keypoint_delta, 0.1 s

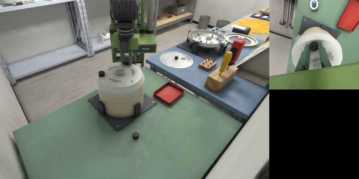R -36 406 656, 0 100 0, 98 0 -22, 25. Base. Camera 585, 0 66 75, 100 0 0

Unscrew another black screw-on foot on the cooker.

R500498500491500505509500495 B500500500
